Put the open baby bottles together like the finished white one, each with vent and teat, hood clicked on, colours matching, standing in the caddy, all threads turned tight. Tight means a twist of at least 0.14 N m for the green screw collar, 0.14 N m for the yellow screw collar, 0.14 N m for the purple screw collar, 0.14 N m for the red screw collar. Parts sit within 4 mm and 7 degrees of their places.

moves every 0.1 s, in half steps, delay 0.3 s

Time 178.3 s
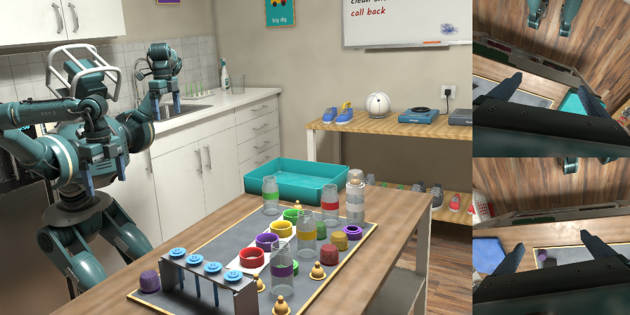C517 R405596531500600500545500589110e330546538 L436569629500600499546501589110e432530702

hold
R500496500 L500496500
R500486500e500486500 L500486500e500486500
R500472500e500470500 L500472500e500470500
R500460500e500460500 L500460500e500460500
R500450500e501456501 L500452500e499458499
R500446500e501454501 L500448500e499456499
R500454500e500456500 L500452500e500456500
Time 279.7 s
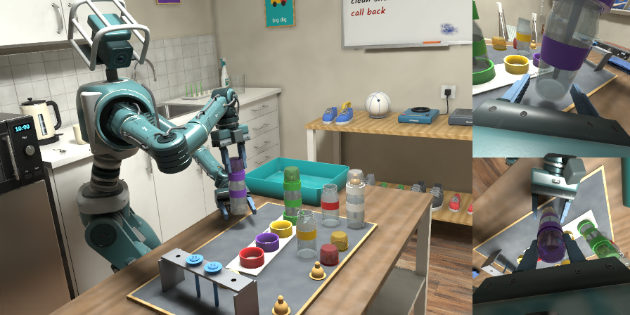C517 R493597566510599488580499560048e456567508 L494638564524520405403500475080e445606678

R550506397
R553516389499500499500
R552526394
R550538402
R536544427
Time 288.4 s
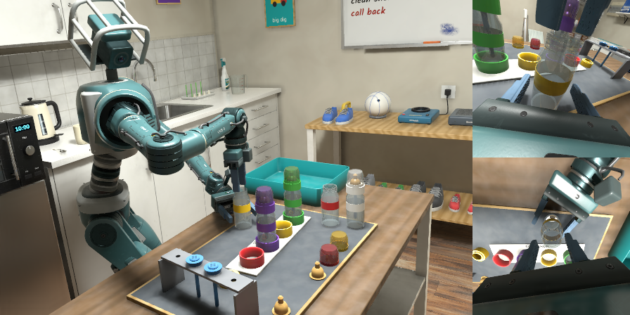C517 R493612566501600500530500595052e449566504 L496641564544520412411499455080e439612677

R464500382500490500500e381436471
R465512380499492501500
R465514380499492501500
R464516379499490501500
R464516379500490500500
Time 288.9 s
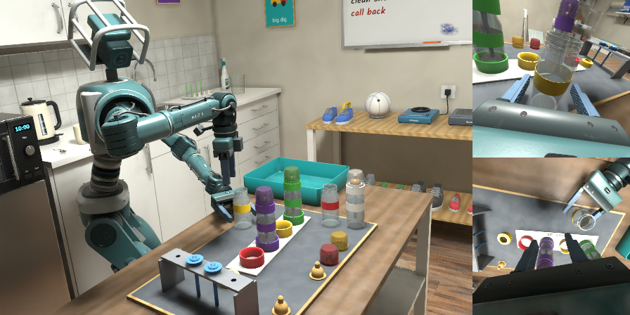C517 R485603539500600500521500598052e421550496 L496641564544520412411499455080e440612677

R464516382500490500500
R464514382497490500500e449490508
R465516383497488500500
R465520383499488501500
R467530390499490501500
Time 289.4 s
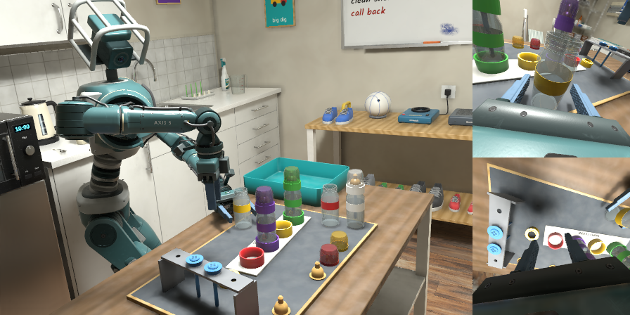C517 R476608507500600501513499599052e401541498 L496641564544520412411499455080e440612677

R472538402499492501500
R481540434500494500500
R491534471499496499500
R500520492
R501506499499498501500
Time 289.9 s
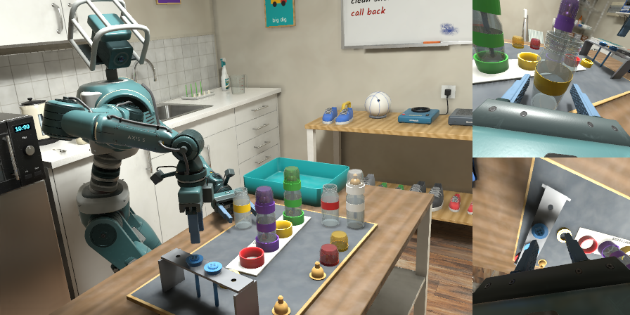C517 R467615478500600500505500600052e398542498 L496641564544520412411499455080e440612677

R500502500
R500500500500500500500
R499502501
R499508501
R497518500
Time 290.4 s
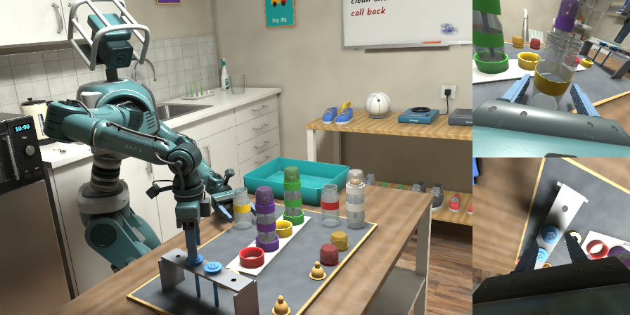C517 R467619476500600500503500600052e399543498 L496641564544520412411499455080e440612677

R499526499
R500526500
R500520500
R500512500500500500483
hold
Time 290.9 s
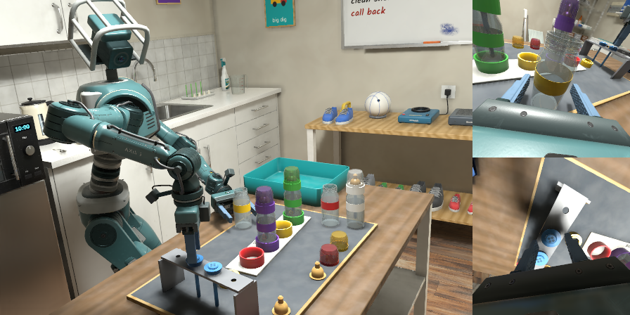C517 R466623476500600500503500600052e399543498 L496641564544520412411499455080e439612677

hold
hold
R500498500
R500484500 L504500501
R500464500 L506500503500500500467
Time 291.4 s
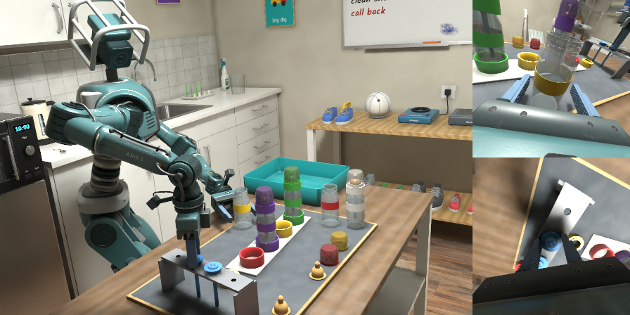C517 R466626476500600500503500600038e400544497 L496641564544520412411499455080e440612677

R499432501500500500497e478490507 L506498503
R499404501e476486508
R499388501500498500500e482484508
R499384501500494500500
R498382509503486500500
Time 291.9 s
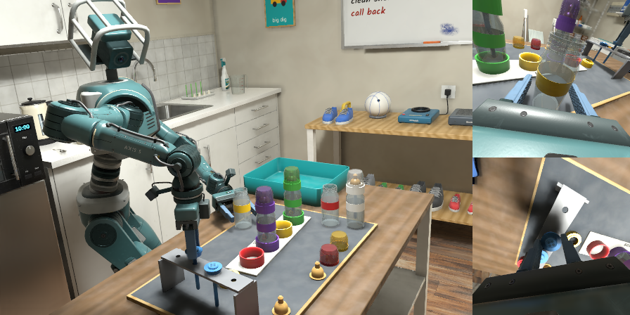C517 R466615476500600500503500600038e396542499 L497641565544520412411499455065e440612677

R491388522501478501500
R482412551500474500500
R469440580500472500500 L500500500500500500495
R460468599500472500500
R456490609501472501500
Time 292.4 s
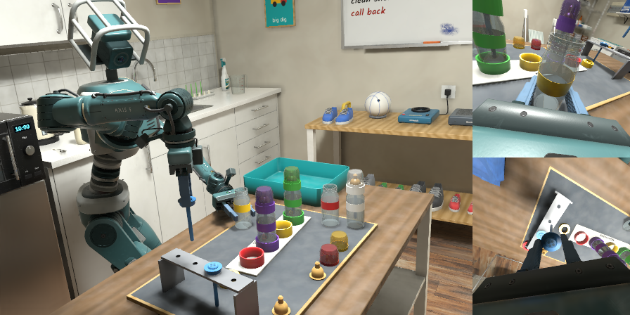C517 R464583482500600499488501599038e392536501 L497641565544520412411499455051e440612677

R458500613501472501500
R461502615501472501500
R474502619503472500500
R491502621503472500500
R518502618501470501500e552500474
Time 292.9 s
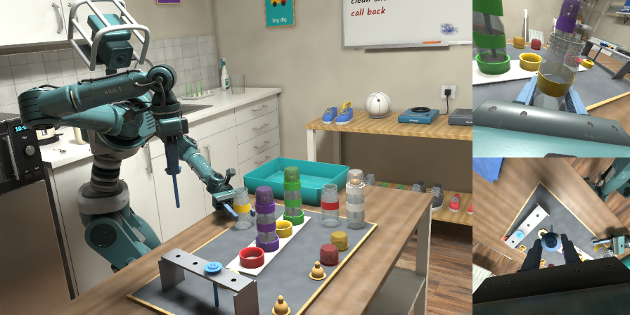C517 R454578507500600499465501594038e379536506 L497641565544520412411499455051e440612677

R544502612501470501500e600498460
R568504601503472500500 L500502500
R578504586503474500500
R563502562504480501500
R542502537504488501500
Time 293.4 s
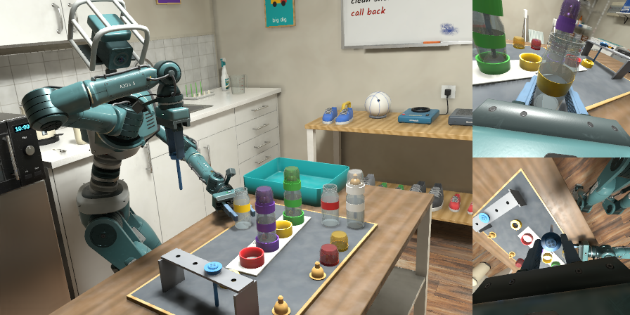C517 R457578537500600498442502581038e397535500 L497641565544520412411499455051e440612677

R527502524503492500500
R527502521501492499500
R527500521500492500500
R525502520500494500500e571558502
R524504519503494500500e583586507
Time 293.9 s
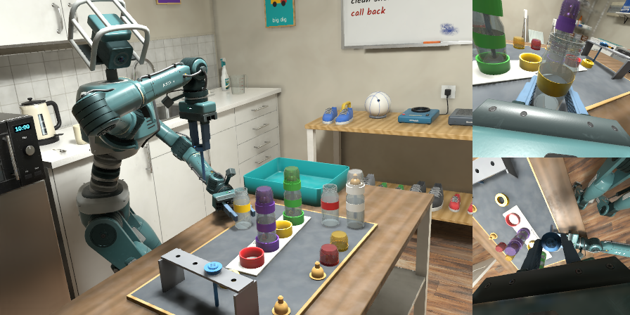C517 R470579550500600500431500572038e421542497 L497641565544520412411500455051e440612677

R522502517503494500500e576578514
R518500516500494500500e549536514 Le499498499
R513500512e525504509
R513500512499496499500e520494507 Le499500499
R513502512499496499500e516498509
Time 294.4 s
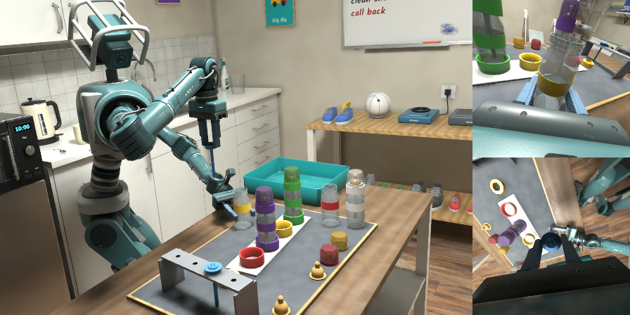C517 R477579555500600501426499567038e439558499 L497641565544520412411500455051e440612677

R513502509500496500500e515504508
R512502508500496500500e516504509
R512502508500496500500e516502506
R512502511500496500500e515502508
R512502511e513502509
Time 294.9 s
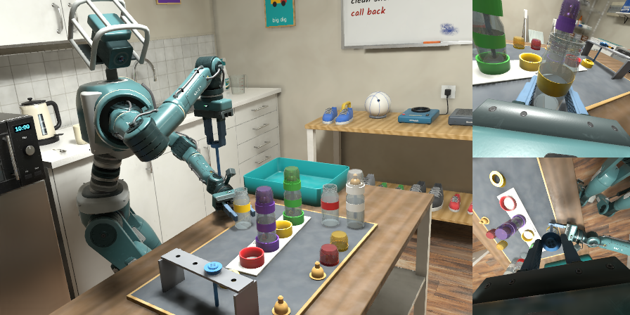C517 R480579557500600500424500565038e444558501 L497641565544520412411500455051e440612677

R512502511500496500500e513502509
R513502509e516502509
R512502508500496500500e516502509
R512502508500496500500e512502508
R512502508e515502508
